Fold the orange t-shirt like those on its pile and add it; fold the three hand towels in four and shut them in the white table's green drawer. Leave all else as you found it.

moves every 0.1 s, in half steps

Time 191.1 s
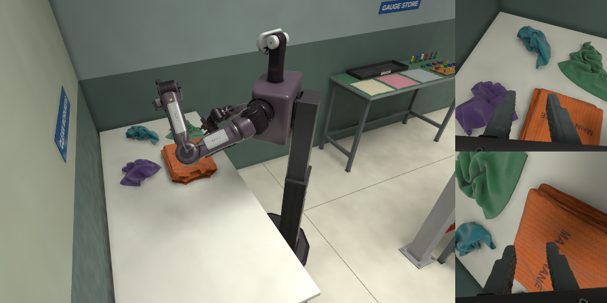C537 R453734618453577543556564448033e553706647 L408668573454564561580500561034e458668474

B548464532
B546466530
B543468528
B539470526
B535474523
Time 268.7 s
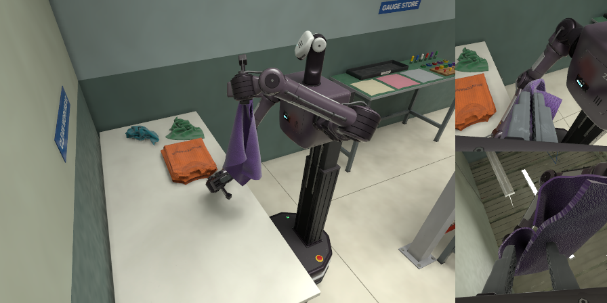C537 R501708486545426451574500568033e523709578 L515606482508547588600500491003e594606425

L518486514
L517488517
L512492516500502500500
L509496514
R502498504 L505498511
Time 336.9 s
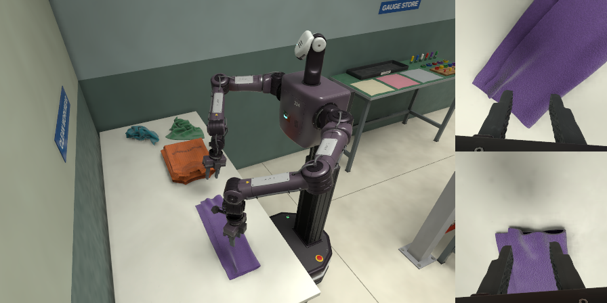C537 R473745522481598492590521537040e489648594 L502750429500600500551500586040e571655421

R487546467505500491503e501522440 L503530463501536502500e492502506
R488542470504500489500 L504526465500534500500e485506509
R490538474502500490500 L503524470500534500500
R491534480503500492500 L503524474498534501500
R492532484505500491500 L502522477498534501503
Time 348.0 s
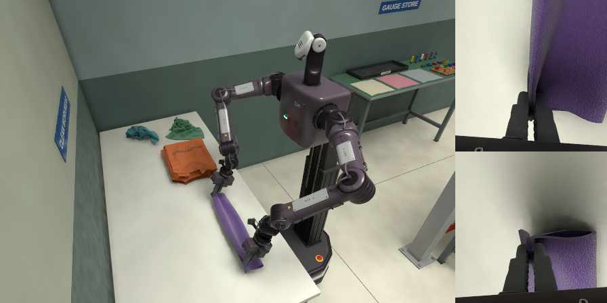C537 R475767513456588483581547534006e490660585 L511768413457589482582546534006e600657413

R441506477497500508500 L441504477495500509500
R442504476496500506500 L441502477497500508500
R443502478496500506500e502500477 L443502478496500506500
R452500483498498505500 L452500483
R465498487498500505500 L465496487497500504500
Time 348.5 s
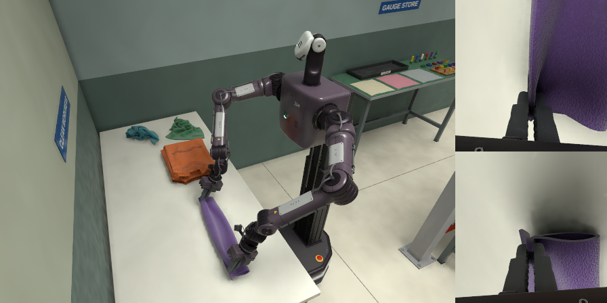C537 R459769507452586481579551534006e490661580 L496769407453586480580551533006e588660415

R485498496 L484496494
L498496501499500503500
hold
hold
hold
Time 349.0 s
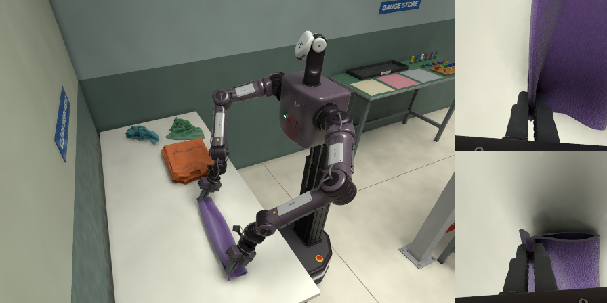C537 R458769506451585481579552533006e490661580 L494769406452585480579552533006e587661416

R502482504496500506500 L504482503496500506500
R507464506494498511500 L509464505495500513500
R511456508493498514500 L511456506494500516500
R510458507493500514500 L510460507493500514500
R504476505 L506476504495500509500
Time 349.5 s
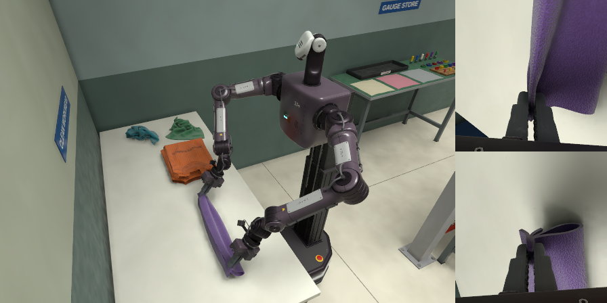C537 R460760507444579476573561531006e489657584 L496760407443579477573561530005e595658413

R499492503 L501492502
R498500501499500503500
hold
R504498503
hold
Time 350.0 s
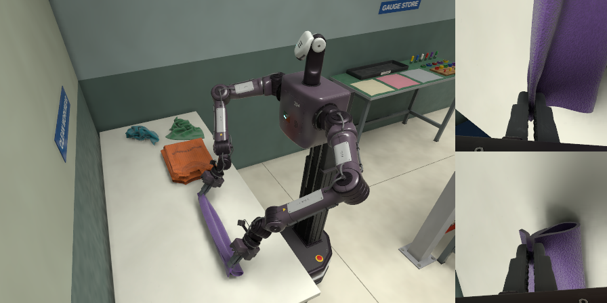C537 R460760507443578476572562531006e489657585 L496760407443579476573562530005e596658413

hold
hold
R499498503
hold
hold
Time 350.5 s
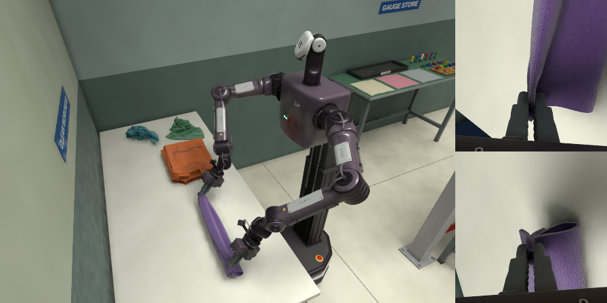C537 R460760507443578476572562531006e489657585 L496760407443579476573562530005e596658413

hold
hold
hold
R513498509501500497500 L515498508
R529500515e499498503 L531498514501498497500
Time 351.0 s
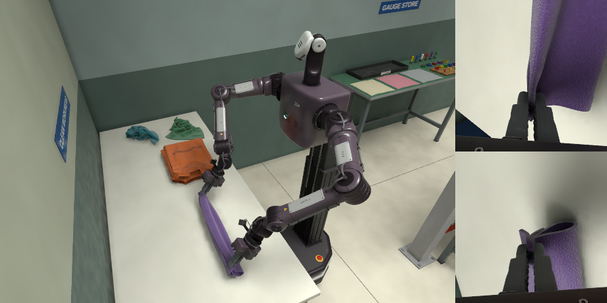C537 R462760508444579476573561531006e489657585 L498760408443579477573561530005e597658413

R548502522502502495500e498500505 L548502522502498495500
R559506527504502494500e499506507 L558504526501500493500
R565510529505500491500e501508506 L565508529503500492500
R565512529504500489500 L564510528504500489500
R562516528505502487500 L562516528505500487500
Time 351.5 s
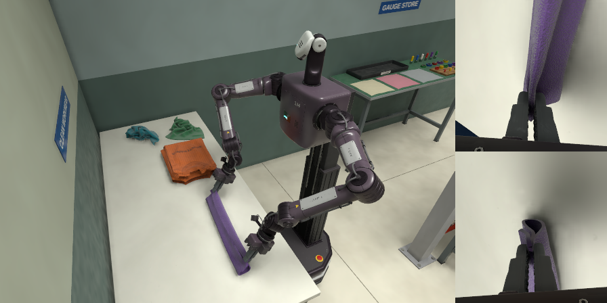C537 R478762514450584479578554532006e489658588 L514763414450584479577554532005e606656412

R562520528507500486500 L562520528507500486500
R562524528508500483500e502514499 L564524528508500483500
R559526527507500481500e504514498 L561526527507500481500
R547524520508500483500e503514496 L547524520508500483500
R529518515506500489500e503510496 L528518513505500487500
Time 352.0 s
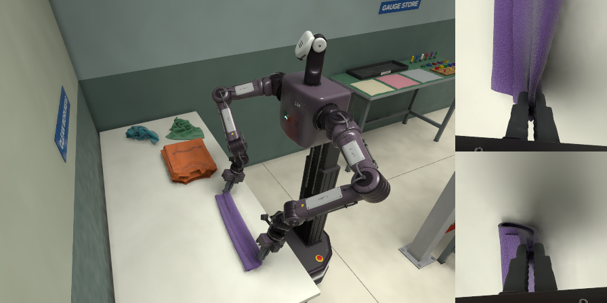C537 R493769520463592485585540535006e490662589 L529769420463592485584540535005e610656412

R515510508503500492500 L512508507503500492500
hold
hold
L503498501499500498500
hold
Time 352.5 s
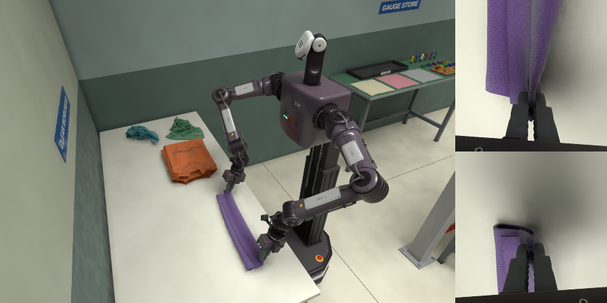C537 R494770521465593485586538535006e490663589 L530770421465593485585538536005e609656412

hold
hold
hold
R499500503 L499498503
R499502503
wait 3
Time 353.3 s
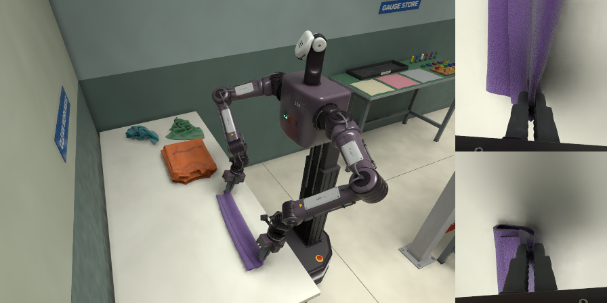C537 R493770521465593485586538535006e490663589 L529770421465593485585538536005e609656412

R490496498 L490496498
R479496492501500502500 L477496493501500502500
R465496486499500503500 L464496488499500503500
R456496481497500504500 L457496483498500505500
R451494481498500505500 L451494481498500505500
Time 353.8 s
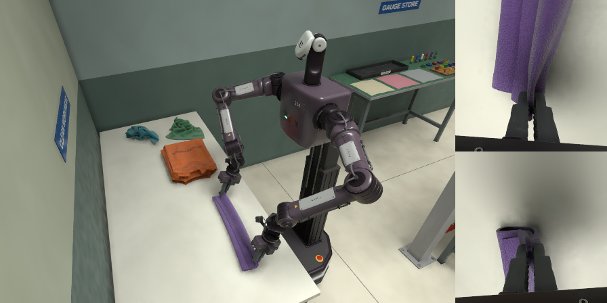C537 R487769518464592485585539535006e490662588 L523770419464592485585539535005e604657412

R451496481498500505500e499492485 L451496481e459504502
R451498481 L452498483499500503500e452502505
R451500481 L452500483
R452502483 L451502481
R454504482 L454504482
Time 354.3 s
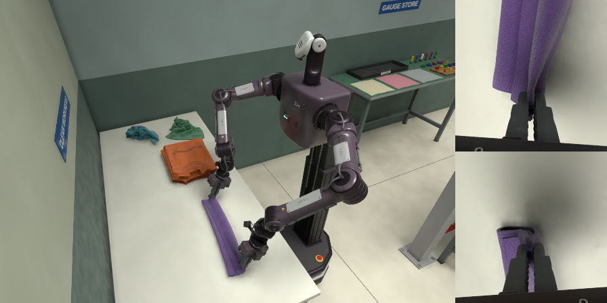C537 R472770512462591484584541535006e490661584 L508770412461591484584542535005e593658414

R454506482 L454504482499500498500
R453506484501500497500 L454504482
R455506484 L454504482500500496500
R457506485502500495500e506504466 L457506483502500495500
R465506487502500495500 L465504487502500495500
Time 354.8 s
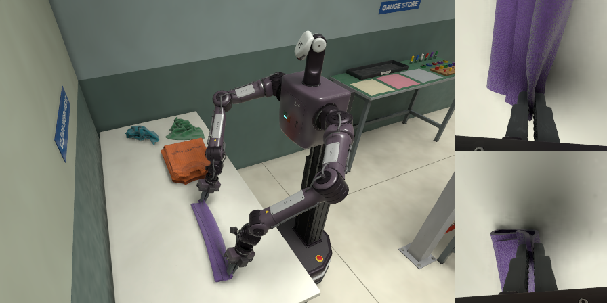C537 R459772506464592485585539535006e491663578 L495772407464592485585539536005e580661418

R473502490501500497500 L476502491502500495500
L488500497
R499498503
hold
hold
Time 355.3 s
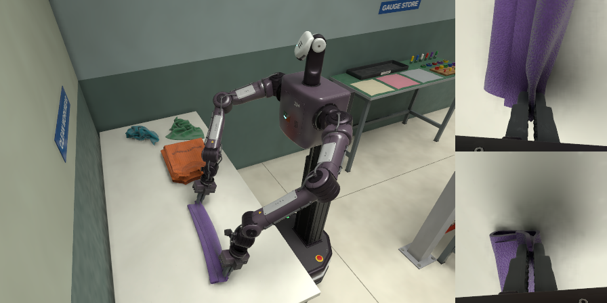C537 R456772505465593486586538535006e492664575 L491773405466593486586537536005e576662420

hold
R501500502
R501500502500500500513 L501498502500500500513
hold
hold
hold
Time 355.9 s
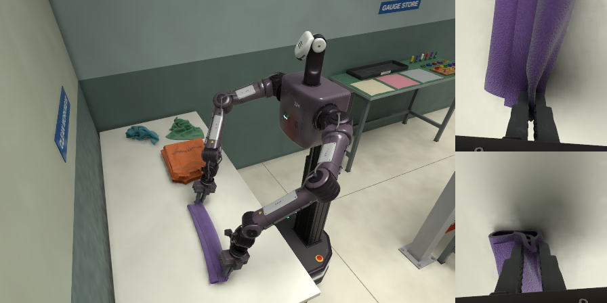C537 R455772505465593486586538535019e492664575 L491773405465593486586537536013e576662420

hold
hold
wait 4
L504496503
hold
hold
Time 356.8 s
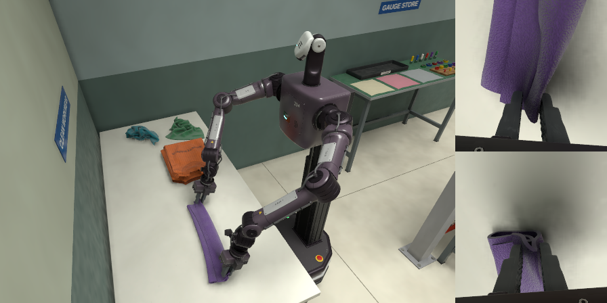C537 R455772505465593486586538535019e492664575 L492773405466593486586537536018e576662420

hold
R504490505 L504490505
R507484506 L507482506
hold
R504496503 L504494503
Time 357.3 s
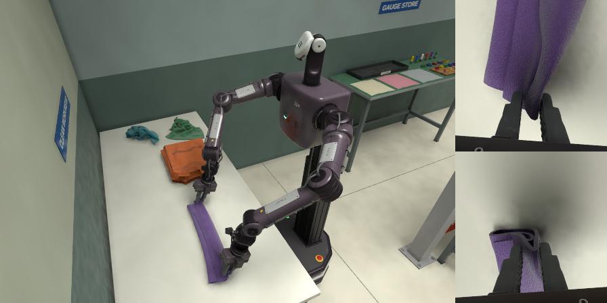C537 R456771505465593486586538536019e491663576 L492771405465593486586537536018e578661419

hold
hold
R502498504 L502496504
R502498504500500500492 L504492505500500500492
hold
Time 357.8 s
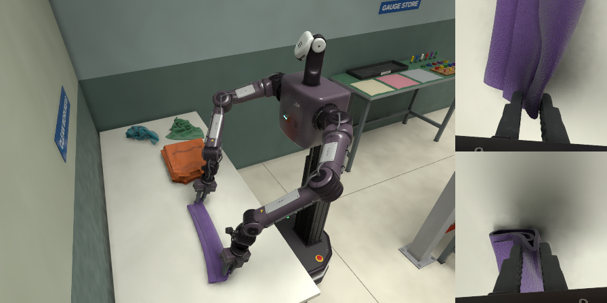C537 R456771505465593486586538536019e491663576 L493770406466593486586537536018e578661419

hold
hold
R501498502500500500496 L501498502498500501496
hold
R502498504500500500497 L504498503500500500497
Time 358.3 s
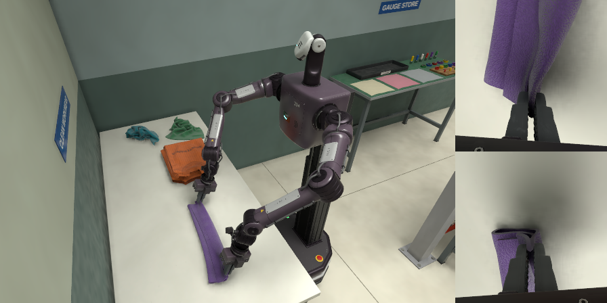C537 R456771505465593486586537536005e491663576 L493770406465593486586537536005e578661419

hold
L501496502
hold
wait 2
R509476505498500501500 L507476506499500503500
R514452507497500504500 L513456509497500504500
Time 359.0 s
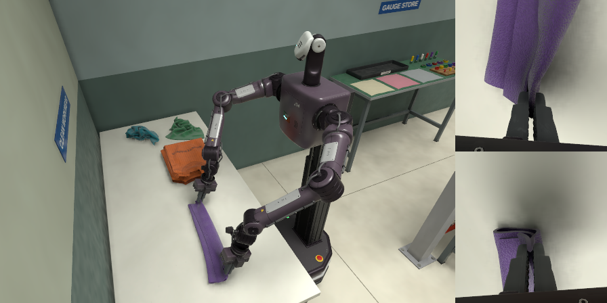C537 R457769505465593486586537536005e491661577 L493769406465593486585538536005e580660418

R517442508498500505500 L516446510497500504500
R519446509 L517446512497500504500
R517446508497500504500e495468513 L516448510498500505500
R512450507498500505500 L512452507
R509470505 L507470506499500503500
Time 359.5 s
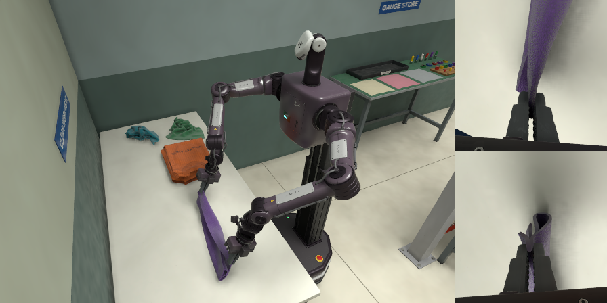C537 R461754507461591484584542535005e489653583 L497755408462591484584542535005e589653414

hold
hold
hold
hold
R502498504498500501500
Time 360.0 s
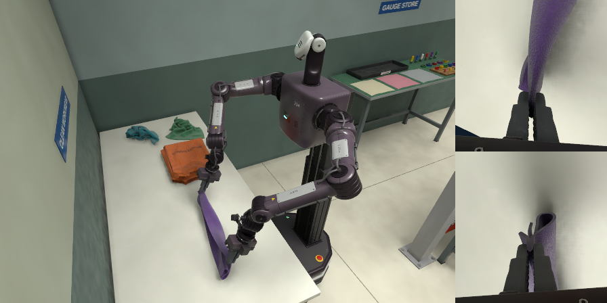C537 R461753507461591484584542535005e489652583 L497754408461591484584542535005e590652414

hold
R502498504
hold
hold
hold
R502466504498500505500 L509464505497500504500
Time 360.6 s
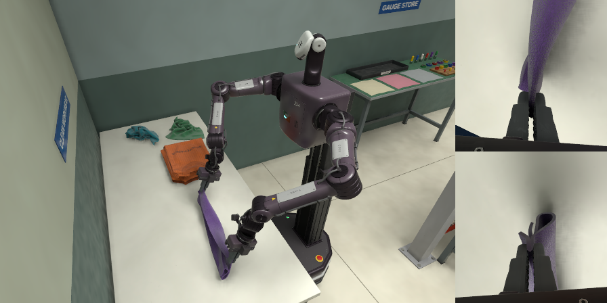C537 R461753507461591484584542535005e489652584 L497754408461591484584542535005e590652414

R504434505495500509500 L514432507495500509500
R505420506496500511500 L519420507494500511500
R506422508496500511500e501460515 L519422507494500511500
R503424507496500511500 L513422505496500511500
R502432504495500509500 L511430504495500509500
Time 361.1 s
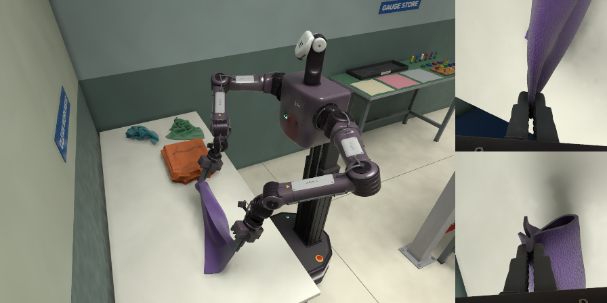C537 R462733508453586480580551533005e489642590 L501734409453586480579551533005e604647412

R501458502496500506500 L509458505
R500486504 L504484503
L499496503
hold
hold
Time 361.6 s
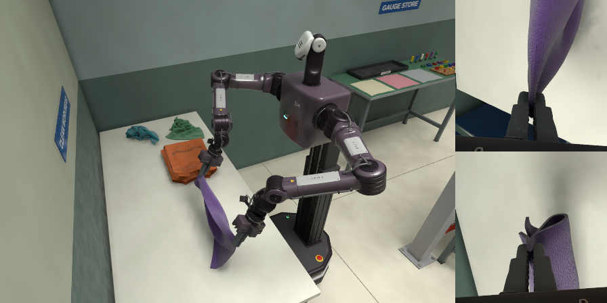C537 R462728508451585479578553533005e489640591 L502729409452585479578553532005e607646412

hold
R504496503
R504496503
R504498503
hold
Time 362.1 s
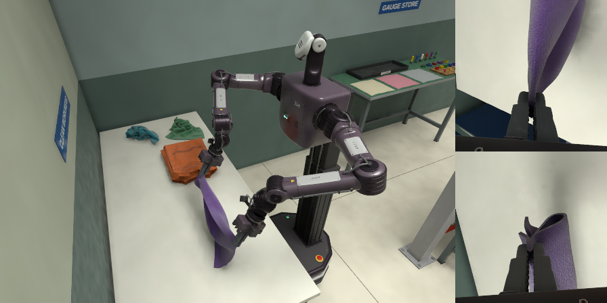C537 R463728508451585479578553533005e489640591 L502729409451585479578553532005e607646412

hold
hold
hold
hold
hold
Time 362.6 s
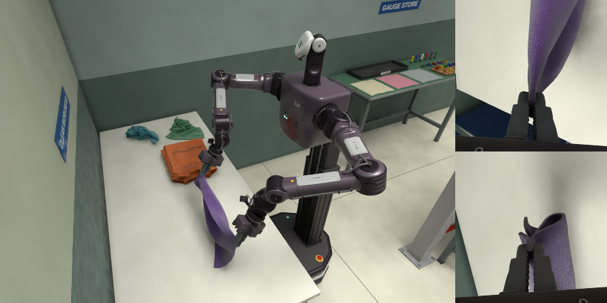C537 R463728508451585479578553533005e489640591 L502729409451585479578553532005e607646412

hold
hold
hold
hold
R504514503500500500500 L507508506
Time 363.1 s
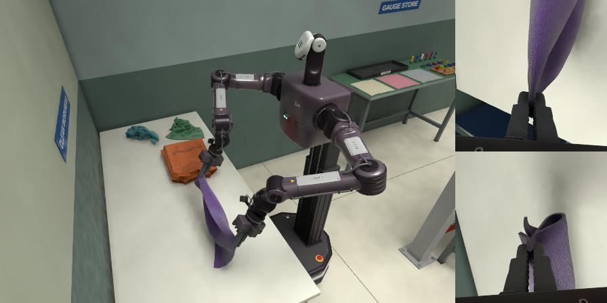C537 R463728508451585479578553533005e489640591 L502729409451585479578553532005e607646412

R506534504501500497500 L515518508500500500500
R511552506503500496500 L523530511501502497500
R518566509502500495500 L530540517503502496500
R523570511504500494500e497532484 L536544521503500496500
R528568513504500494500e502530481 L539544522503500496500
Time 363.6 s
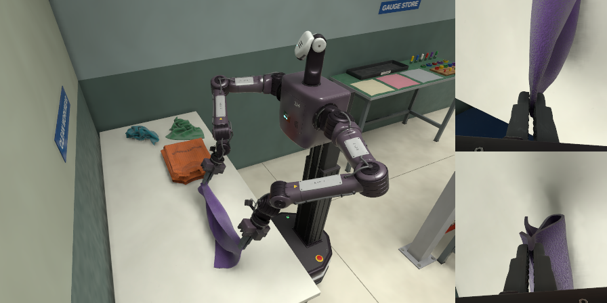C537 R466743509455588481581548534005e488648588 L508738412454587481580550533005e609648412

R534566515503500492500e502534486 L541544523502500495500e504504503
R539566517504500489500e504538489 L548546526502500495500
R545560521505500487500e503532492 L549544528502500495500
R552556522506500484500e504528489 L551546529503500492500
R558550524508500483500 L550542527503500492500
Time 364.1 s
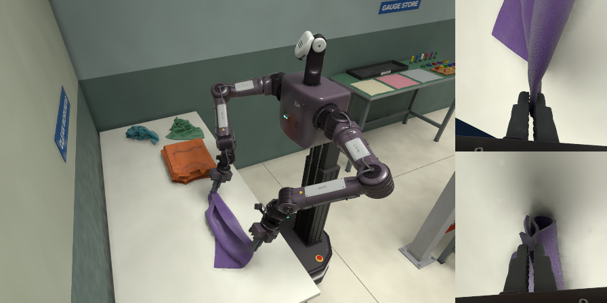C537 R477761513465593485585538536005e489656586 L521751419459590483583544534005e613650412

R563544526508500483500 L550540527504500494500
R566538527508500483500 L553538528504500494500
R564534528506500484500 L550532527502500495500
R553526524505500487500 L540524523502500495500
R540518519504500489500 L528518518502500495500
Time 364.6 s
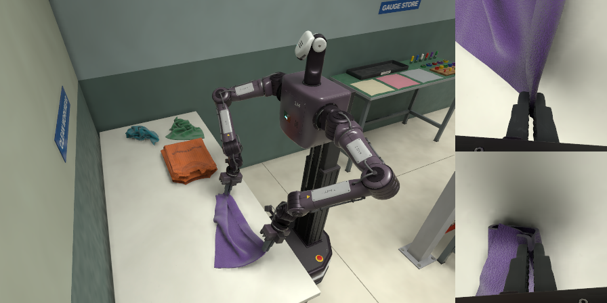C537 R494771520478597491590523538005e490663586 L534761425464592485585539535005e617652412

R522508510 L514510511
L505502506
hold
hold
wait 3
R499500503
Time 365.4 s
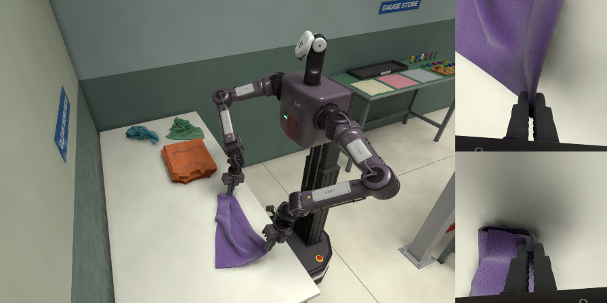C537 R496772520481598492590521538005e490664586 L535762426465593486585538536005e617653412

hold
hold
hold
R502500504500500500516
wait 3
R501498502
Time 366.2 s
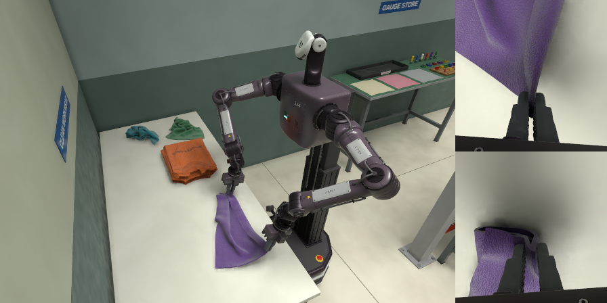C537 R496773521481598492590521538020e490664586 L535762426465593486585538536005e617653412

hold
hold
hold
R506494508
R512490512e497490504
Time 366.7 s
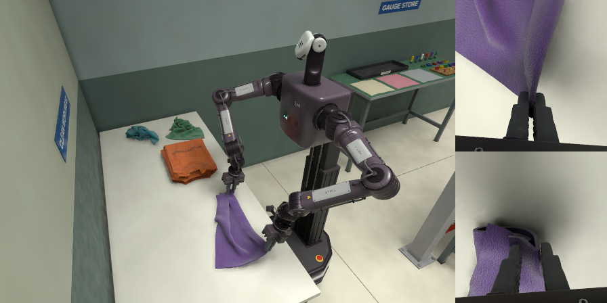C537 R497772521481598492590521538021e490664587 L535762426465593486585538536005e617653412

R510492511
hold
hold
hold
R501500502500500500492
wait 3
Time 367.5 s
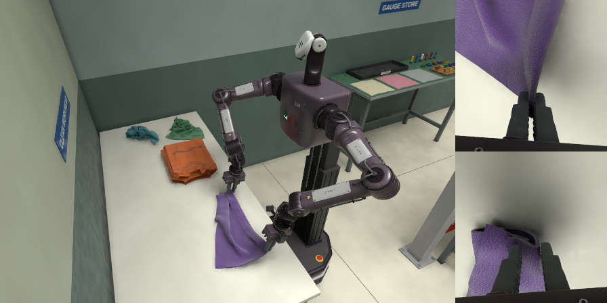C537 R497771522481598492590521538019e490663587 L535762426465593486585538536005e617653412

hold
R501498502498500501495
hold
R502498504500500500497
hold
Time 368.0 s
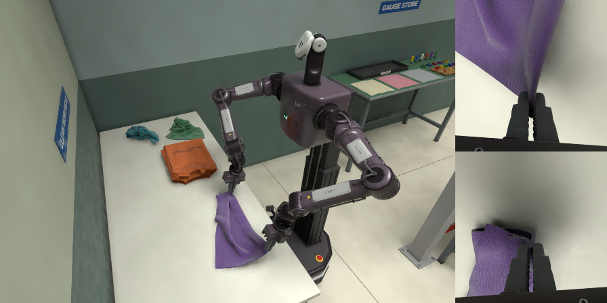C537 R498771522480598492590521538004e490662587 L535762426465593486585538536005e617653412

hold
hold
hold
R495486498497500504500 L495486498
R489470494496500506500 L489472494498500501500
R481454493496500511500 L480456490497500504500
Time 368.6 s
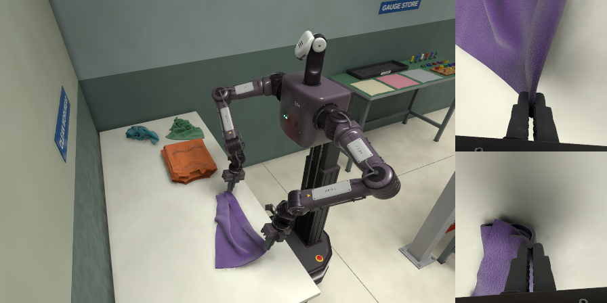C537 R496767521478597490589524538004e490661588 L534758425464592485585539535005e618652412

R473442490495502513500 L472446487496500506500
R471438489493502514500 L469442486498500505500
R468438488493500514500e495464504 L469444486498500505500
R466440489493500514500 L469444486497500504500
R466440489495500513500 L467444487495500504500
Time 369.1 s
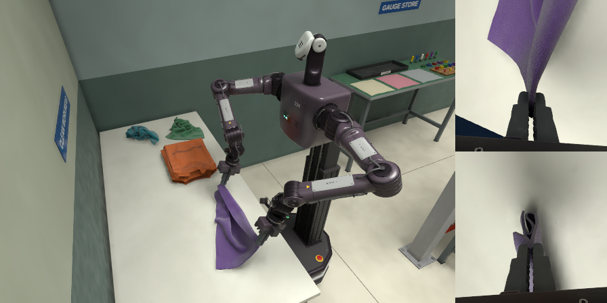C537 R487751517465593485586538535004e489652590 L525743421459590483583544534005e619650413

R465440487495500513500 L466446485496500506500
R465440487495500513500 L466446485496500506500
R465442487494500511500 L466446485497500508500
R465442486494500511500e500468500 L465446486497500508500e485486496
R463444487496500511500 L465448486495500509500e484486499
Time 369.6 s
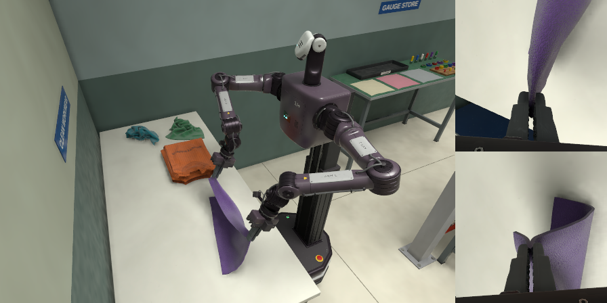C537 R477734513456588481581548533004e488644592 L515729416454587481580550533005e617647412

R461444487496500511500 L465448486495500509500e483488497
R461444487496500511500 L465450487495500509500
R460444486496500511500 L465450487495500509500
R458446486495500509500 L466450485497500508500
R458446486495500509500 L465450486497500508500
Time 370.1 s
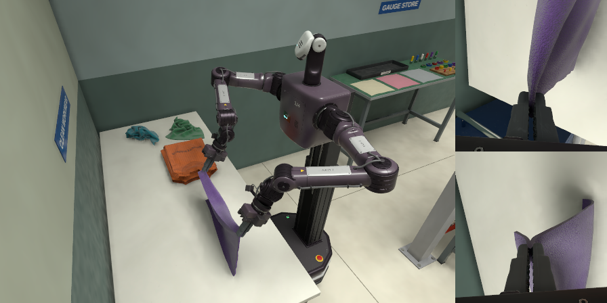C537 R467721509449583478577555532004e489637593 L506717412448583478577556532005e614644412

R458446486495500509500 L464452488495500509500
R461448487495500509500 L465454487495500509500
R469458490497502508500 L473462489
R480470494498500505500 L481470493498500505500
R489482496 L490484498
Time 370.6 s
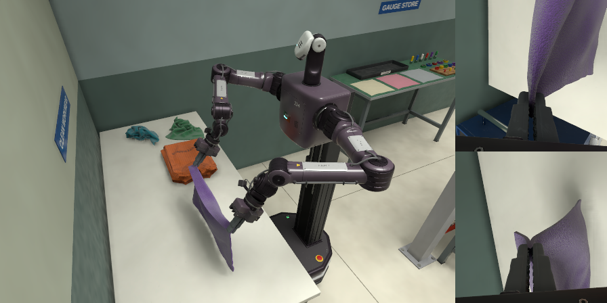C537 R457709505444579476573561530004e490633593 L497706408443579476573561530005e610642412

R496492502499500503500
Re501494493 L502496504
hold
hold
hold
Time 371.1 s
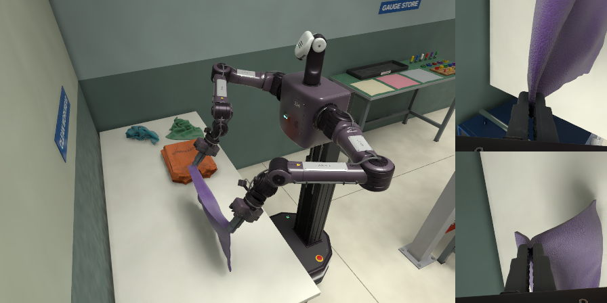C537 R456709505443579476573562530004e490632593 L497706408443579476573562530005e610643412

hold
hold
hold
hold
hold
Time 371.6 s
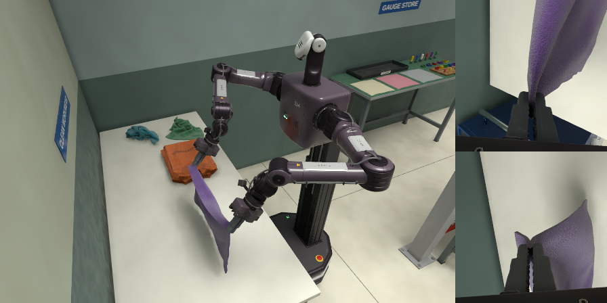C537 R456709505443579476573562530004e490632593 L497706408443579476573562530005e610643412

hold
hold
hold
hold
hold
